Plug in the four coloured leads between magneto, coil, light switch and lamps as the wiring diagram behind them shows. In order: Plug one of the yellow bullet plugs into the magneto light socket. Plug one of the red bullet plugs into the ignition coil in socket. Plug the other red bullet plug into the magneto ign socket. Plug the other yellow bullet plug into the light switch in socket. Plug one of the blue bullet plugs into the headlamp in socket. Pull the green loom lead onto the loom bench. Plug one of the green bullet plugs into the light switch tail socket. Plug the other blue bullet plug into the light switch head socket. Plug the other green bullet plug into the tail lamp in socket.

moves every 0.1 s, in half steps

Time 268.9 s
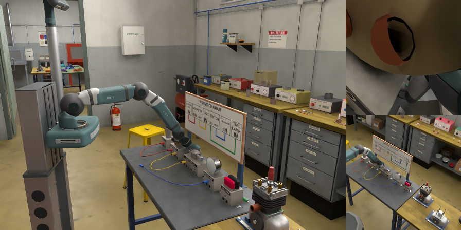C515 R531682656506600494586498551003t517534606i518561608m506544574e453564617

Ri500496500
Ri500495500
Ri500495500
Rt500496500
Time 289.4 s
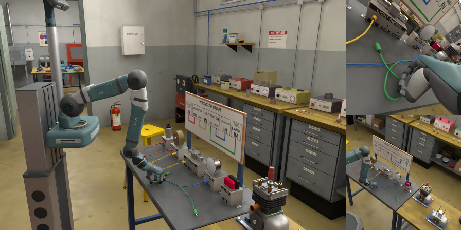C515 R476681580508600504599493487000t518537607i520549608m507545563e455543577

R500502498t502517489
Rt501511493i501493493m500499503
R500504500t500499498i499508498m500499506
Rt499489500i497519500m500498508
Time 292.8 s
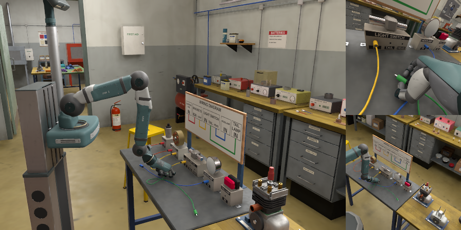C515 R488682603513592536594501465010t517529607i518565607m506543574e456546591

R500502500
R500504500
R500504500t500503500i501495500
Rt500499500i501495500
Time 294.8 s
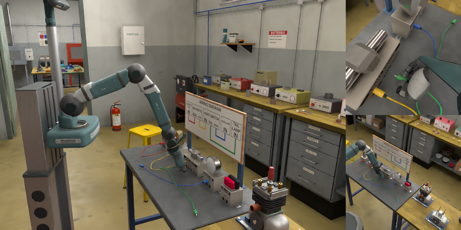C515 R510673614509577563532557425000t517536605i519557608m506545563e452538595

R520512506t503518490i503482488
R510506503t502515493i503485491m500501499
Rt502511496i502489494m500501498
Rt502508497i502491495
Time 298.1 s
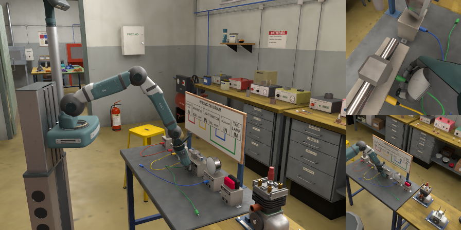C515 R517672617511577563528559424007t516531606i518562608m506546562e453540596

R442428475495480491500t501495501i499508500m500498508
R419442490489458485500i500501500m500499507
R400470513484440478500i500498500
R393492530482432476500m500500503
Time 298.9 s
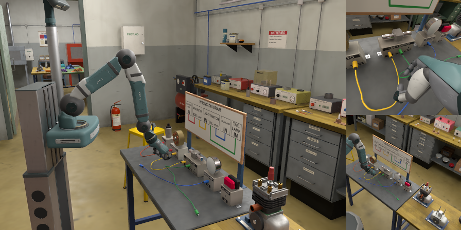C515 R481660619493587548585531456017t517525607i517570607m506543574e440520600

R398502539478432474500
R400512537479432472500
R408528534478436474500
R431546528482448478500
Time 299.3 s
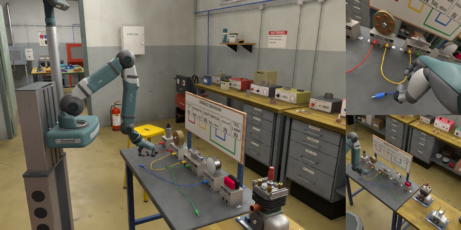C515 R458663625493596526600506504017t517525607i517570607m506543574e439523609

R454556520488462483500
R475550510493480489500
R489536505498492496500
R496518502
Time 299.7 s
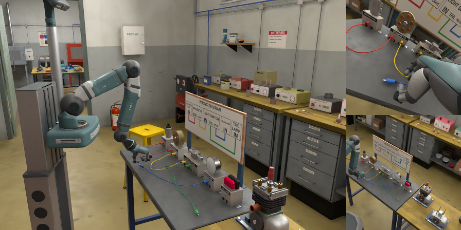C515 R452672627497598519598499522017t517525607i517570607m506543574e444536616

hold
hold
hold
hold
R500516518500496500500t500501499i500499500
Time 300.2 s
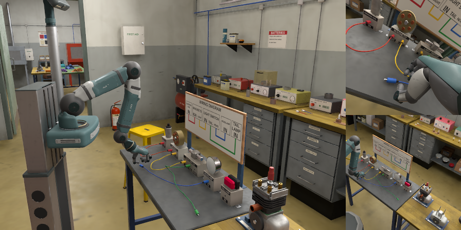C515 R452673628497598519598499522017t517525607i517570607m506543574e444537617

R499532532500490500500t500505498i501495498m500500498
R497538528t500502499i500498499m500500499
R499532514t501506498i501494498m500500498
R500524504t500499501i500500501m500500501
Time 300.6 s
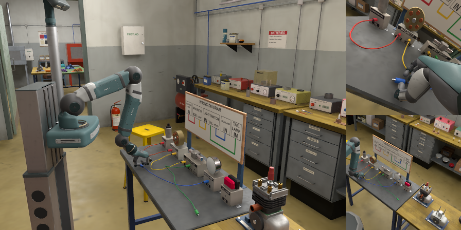C515 R452681632496598519596499527010t517529605i518565606m506543573e445543621

R500516502500500500500t500504499i500496499m500500499
Rt500498502i500502502m500500502
Rt500498501
R500500500
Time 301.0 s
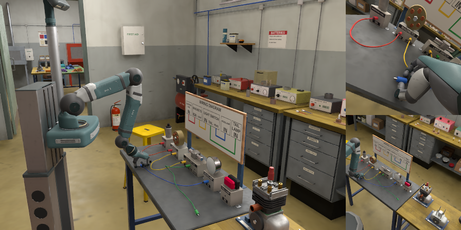C515 R452682633496598519596499527012t517528606i518566608m506543574e446546622

hold
Rt500505500i500495500
R500502500
Ri500495500
Ri500495500
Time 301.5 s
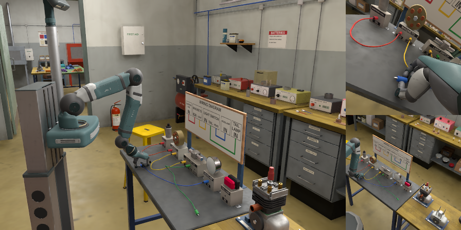C515 R451682633496598519596499527007t517531606i518562608m506543574e446546622

Ri501495500
Rt500501500i501495500
R500502500t501501499i501497498m500500499
Rt501509495i502491494m500500497
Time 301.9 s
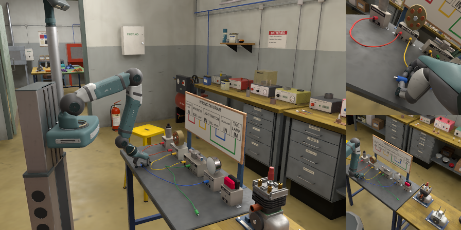C515 R452682633496598519596499527004t518532606i519558608m506543574e446546622

Rt502516491i503485490
Rt502517491i503485490m500500497
R500488500t501514493i502487493m500500497
R500472500t501510496i502491496m500500497
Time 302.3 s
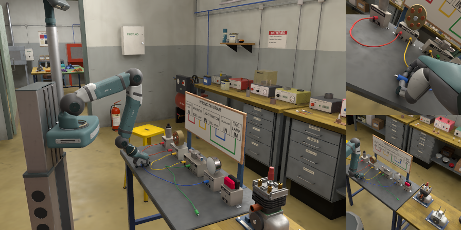C515 R452682633496598519596499527000t518535605i519556606m506543571e445545622

R507448487501510506500t500507498i501493498m500500497
R517426469505526514500m500500497
R530432440508546523500i501492496m500500497
R542462414511562529500t501508496i502490495m500500497
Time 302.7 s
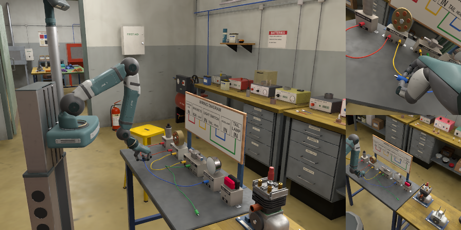C515 R455669627491597524599507510001t518535606i518557608m506544567e442530613

R554490399511572529500t501510494i502489493m500500497
R560502391513574529500t501512494i502487492
R566504390514574527500t501514492i503486490m500501498
R573504388514574527500t502516492i504484490
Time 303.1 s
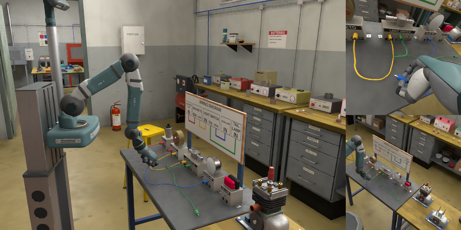C515 R466668608487591539588528462000t518535605i519557608m506544564e444525595

R586504394513574529500t502517490i504483489m500501499
R599502405513570529500
R612504440512560527500t502519490i504482489
R620504487510548527500
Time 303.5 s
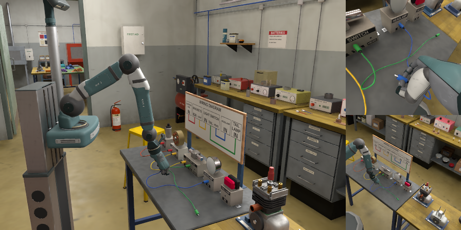C515 R485668591492585553553548430000t518535605i519556607m506545563e446526582

R624510526508540527500
R622514547506536527500
R604520548504526520500
R579524537501516512500
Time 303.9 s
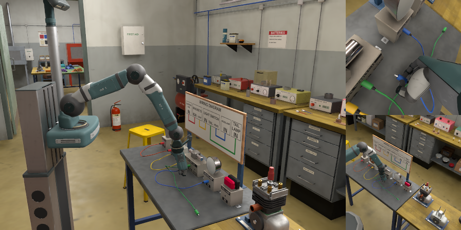C515 R510671599490580559524559423000t519535606i518557608m506545563e454539587

R552522523
R533516515
R517508508500498500500
Rt501516491i504483489
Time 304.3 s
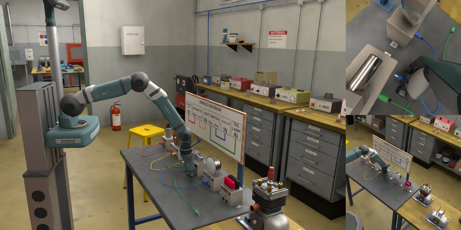C515 R517674602490580559521560422000t519535606i518557608m506545563e457547589

Rt500512494i503486492m500501499
Rt500508496i502490494
hold
Rt500508496
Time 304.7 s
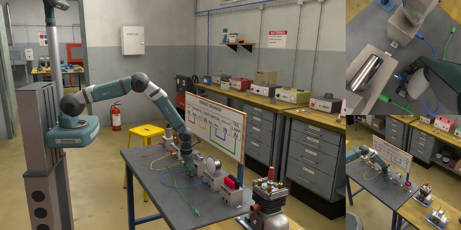C515 R518675603490580559521560422002t518535606i518557608m506546562e457548589

hold
hold
R506500503500504502500
R513500507500506504500
R517500508500504504500
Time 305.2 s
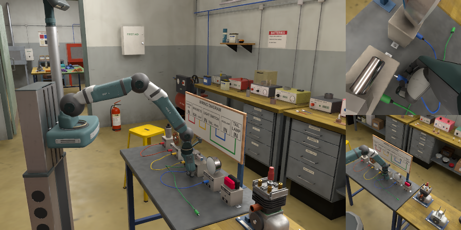C515 R519675603490580559518560422002t518534606i518556608m506546562e457549589

R515500507
R510500505
R508500505
R508498503t500509496m500499501
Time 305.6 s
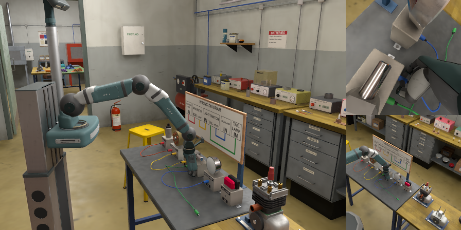C515 R521675604489580559518560422002t518534606i518557608m506546562e458551589

R508498503t501511495i503488493
R508498503t502513493i503486491
R508498505t502515492i503484489
R508498505t503517491i504483488
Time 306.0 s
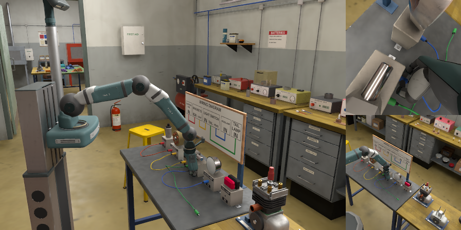C515 R522675604489580559517560422001t517535605i519556608m506545563e458551590

R510498505t503518490i504481487
R512498505
R514498505
R513498507
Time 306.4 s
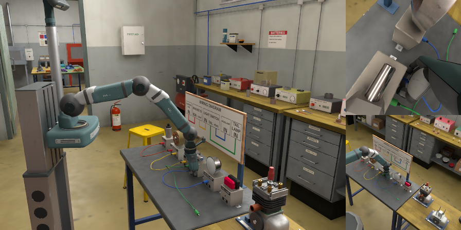C515 R523675605489580559517560422000t516535605i519556608m506545563e458552590

R515498507
hold
hold
hold
R508496503t503509496i502490494
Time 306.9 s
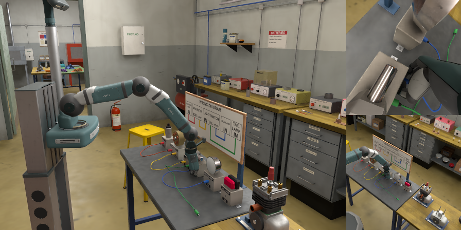C515 R523675605490580559517560422000t515536605i519556608m506545563e458553590

R504496500t501500500i500499500
R500498500500500500500t500498500i500502500
R496496498t500496501i500503499
R493482491t500489500i499511499m500499503
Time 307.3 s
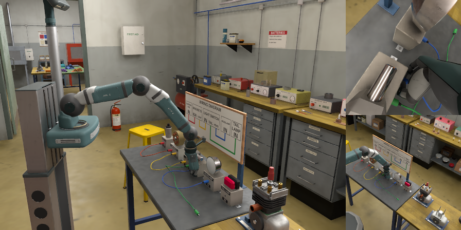C515 R523674605490580559517560422004t515533606i518559608m506545563e458552590

R490462481500500500500t501488500i499513499m500499506
R486438458501492494500t502493500
R482428436499478488500i499503500m500500506
R487442406496456480500t501501501m500500506
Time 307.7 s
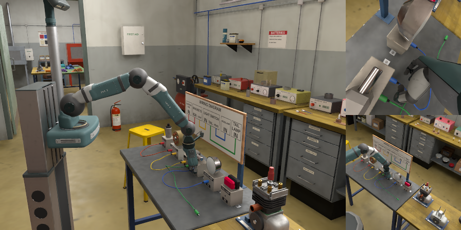C515 R521665599490580559522559423019t516523606i517571608m506544568e454540585

R494468387488440473500i500498500
R501488378483432470500
R503496378477432472500
R503498380470434473500m500500501
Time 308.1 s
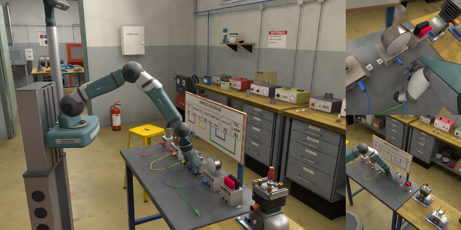C515 R520659576484588545562545436018t516524607i517570608m506544574e450533573

R503498382464436475500
R503498384460436476500
R500498388456438480500
R498498387451440483500
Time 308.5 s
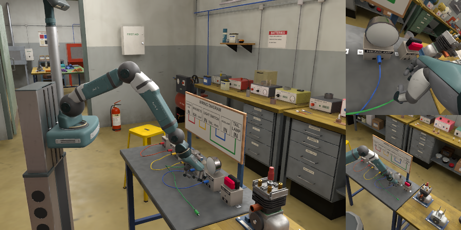C515 R521659551486598514591518463017t516524607i517570608m506544574e448532563

R498502389447444485500
R498514395445446487500
R499526403445450491500
R499544426450458493500
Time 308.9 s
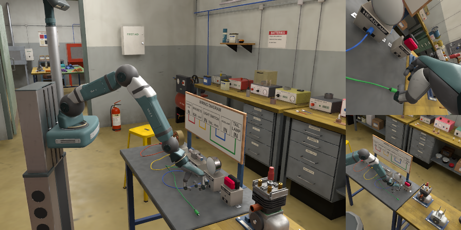C515 R521661526500595469600501503017t516524607i517570608m506544574e447536555

R499556450462470496500
R498550474478482498500
R499536488492494499500
R500518496
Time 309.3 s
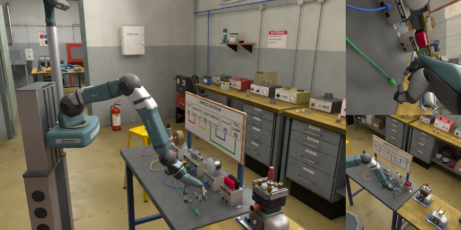C515 R521670518507588453598501517017t516524607i517570608m506544574e450545551

hold
hold
hold
hold
R502518496t501502499i500498499
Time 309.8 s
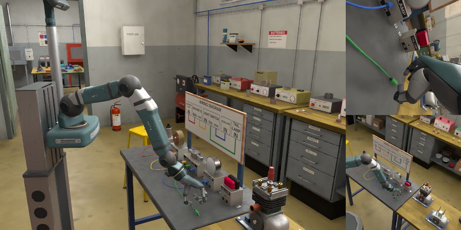C515 R521672518507588453599501517017t516524607i517570608m506544574e450546551

R505538494t501507498i501493498m500500498
R505544492t500502499i500498499m500500499
R503534494500500500500t501508498i501493498m500500498
R500522496t500499501i500499501m500500501
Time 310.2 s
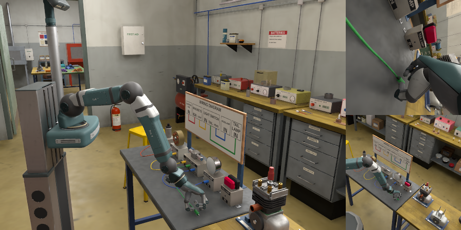C515 R522679517507588453599501517011t517529605i518565606m506544573e452553550

R500516496t501504499i501494499m500500499
R500508498t500498501i500500501m500500501
Rt500498501i500502501m500500501
hold
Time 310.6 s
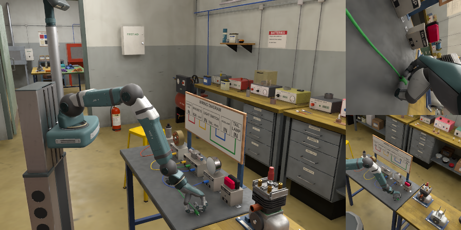C515 R522681516507588453599501516009t517529606i518564607m507543574e452555549

R500500500i499503501
Rt500505500i500496501
R500502500t500505500
R500504500
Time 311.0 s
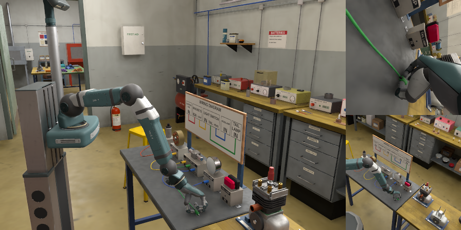C515 R522681516507588453599501516005t517532606i518561608m507543574e452555549

Rt500503500i501495500
Ri501495500
R498504500500500500500t500497500i500499500
Rt501504496i501494496m500500499
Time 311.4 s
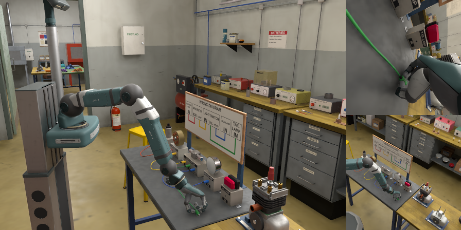C515 R523681516507588453599501516004t517533607i518559608m507543574e452555549

R498502500t502512493i503488492m500500497
R498486500t502518490i503484490
R500468500498498502500m500500497
R504452502489484509500t502516492i500484491m500500497
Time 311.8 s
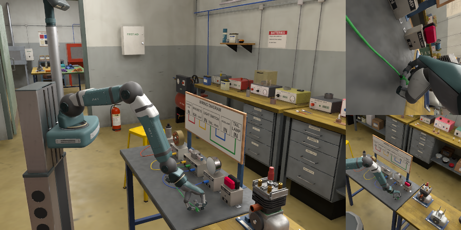C515 R522677516507588452598502518000t517536604i520558607m507543571e452553549

R507446507478468518500t502510496i500488494m500500497
R515454515470454525500t502506498i500491496m500500497
R520466520463444529500t502505498i501492496m500500497
R526480523463438531500t501506497m500500497
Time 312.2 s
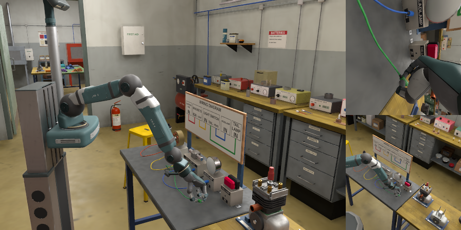C515 R525669519510578439587522543000t518535605i518558608m507544567e451546553

R530488525463436529500t501508497i502491495m500500497
R532496527463434529500t501510495i502489493m500500497
R534502527465434527500t501512494i502488492m500501498
R534504525466434525500t501513493i503486491
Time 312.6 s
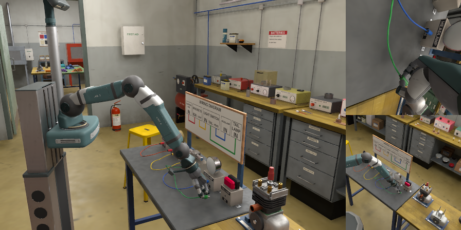C515 R533667524530563428548555568000t518536605i523557608m507544564e453547557

R532506525468432525500t502515492i503484490m500501499
R532508525468432525500t503516491i498484488
R532510523470430523500i502483488
R534512519470430523500i504483489
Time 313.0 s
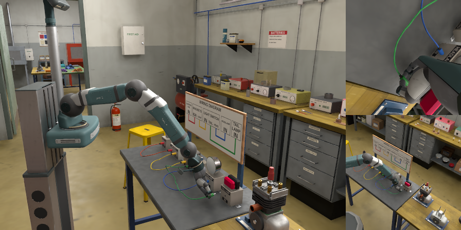C515 R541669529554554436503575566000t518536605i519557607m507545563e456552561

R535512517474434522500
R537516517481450514500
R537518517489470507500
R529516515496486504500t502514493i503484490
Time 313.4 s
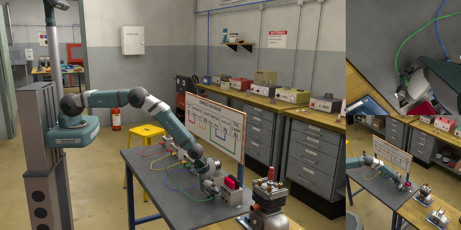C515 R548672533567553448478581554000t518536605i518557607m507545563e458561562

R519512510t502510495i503488492m500501499
R510506505500498500500t502506498i502492495
hold
R502498500t501506498
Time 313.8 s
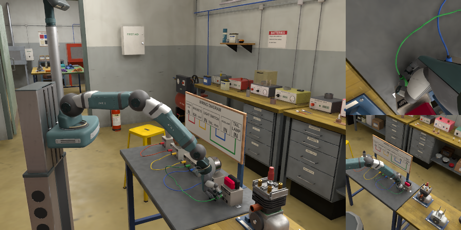C515 R550673534568553449475581553002t519535605i519557608m507546562e458564563

Ri501492495
hold
hold
hold
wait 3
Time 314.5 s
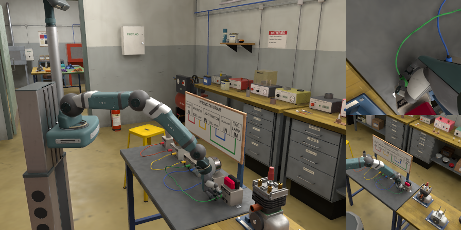C515 R550673534568553449476581553002t519534606i518557608m507546562e458564563

R502502498503502506500
R504502498505506513500
R506504499507508515500
R506502499507506515500
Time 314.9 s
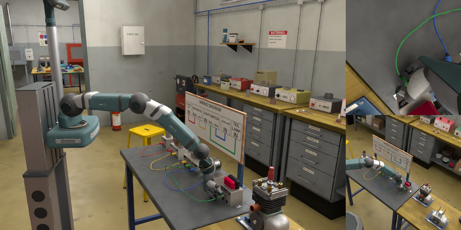C515 R551674534562559449472578556002t519534606i518557608m507546562e459569563

R506502501503504510500
R508500503
R510500505
R512498505500500500500
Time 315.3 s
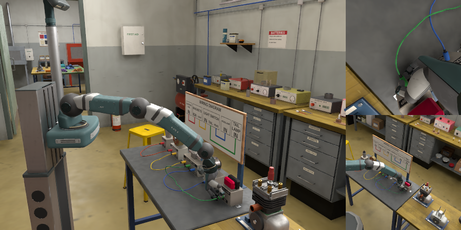C515 R552674534558563449470576558002t519534606i518557607m507546562e459574563

R510500505
R510498505
R508496503t500509496i502490494m500499501
R508496503t500511495i503489493
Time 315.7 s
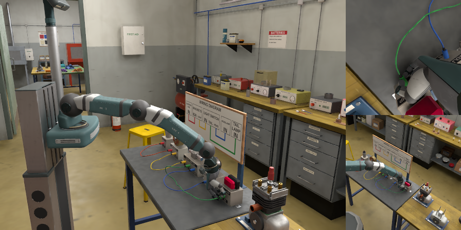C515 R554674535558563449469575558002t519535606i518557607m507546562e459576564

R508498503500500498500t500513494i503487491
R508498503t500514493i501485490
R506502503t500516492i498485490
R510498503t501517491i502483488
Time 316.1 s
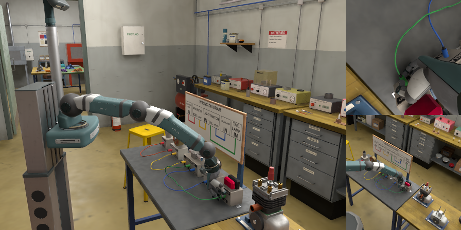C515 R554674535558563449470576558001t519535605i520557607m507545563e459577564

R512498503
R514496503
R516494505
R518494506
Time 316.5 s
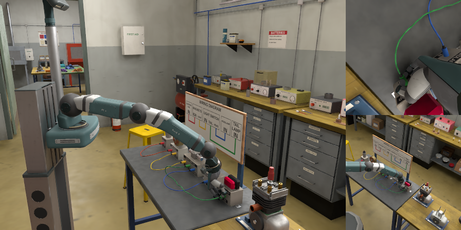C515 R555674535558563449469575558000t520536604i519557607m507545563e459580564

R518494506i504483489
hold
hold
hold
R510494501t500508496i502491495
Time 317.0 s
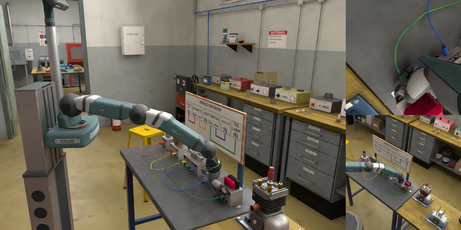C515 R556674535558563449469575558000t521536604i519557607m507545563e459581564

R504494498t499500500i500499500
R500496498500502498500t500498500i500502500
R496494498t499496500i499503500
R490484499t498489501i499511499m500500502
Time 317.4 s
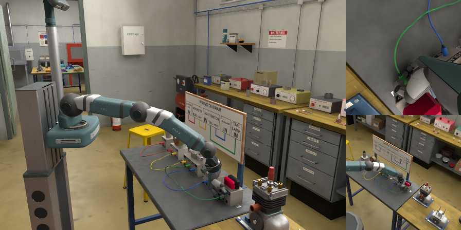C515 R556674536559562449470576558004t521534604i518560608m507545563e459578564

R480470500t496481504i497522498m500497505
R464448501500502500500t496486503i497522498m500498508
R448432501t496491502i499511500m500499507
R436422494500504500500t497497500i500501501m500501506
